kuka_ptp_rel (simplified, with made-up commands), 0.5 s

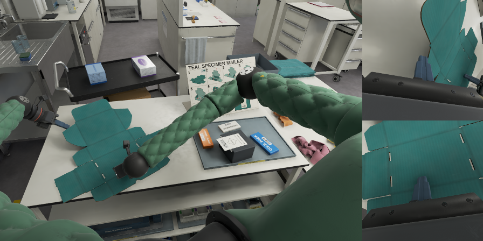R joints 78 8 -115 101 26 -70 102, 705 204 18, 66 17 -73, 26 -97 1, 0. L joints 70 42 -79 52 120 -69 -46, 987 406 89, 9 -63 -77, -71 -59 39, 0. Torso joints 816. Base. Camera 43 235 774, 72 -31 -62, -39 -92 2

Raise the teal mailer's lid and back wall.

R: PTP_REL {A1 0.29, A2 0.16, A3 0.18, A4 0.70, A5 -0.43, A6 -0.65, A7 0.18}
L: PTP_REL {A1 1.82, A2 8.44, A3 0.12, A4 16.36, A5 -0.06, A6 1.94, A7 5.73}
L: GRIP(0.3)
